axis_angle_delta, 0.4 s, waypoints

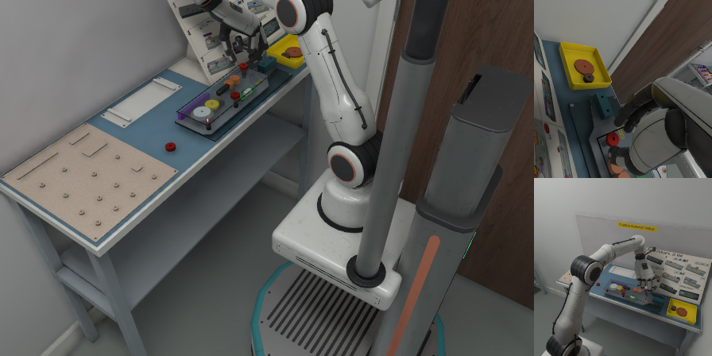R 567 -231 93, 1 0 -100, -77 -64 -1, 35, tips 21 39 177, 34 95 178, 8 95 178, -14 57 90, -30 55 84. Base. Camera -232 810 872, 40 -59 -70, -83 -56 0

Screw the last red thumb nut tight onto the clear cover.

position: -0.9 14.8 1.1; rotation: 0.00 0.01 1.00 20.2; gripper: 3.5; thumb: 0.0 0.0 0.0; index: 0.0 0.0 0.0; middle: 0.0 0.0 0.0; ring: 0.0 0.0 0.3; little: 0.0 0.0 0.1
base: 0.0 0.0 0.0
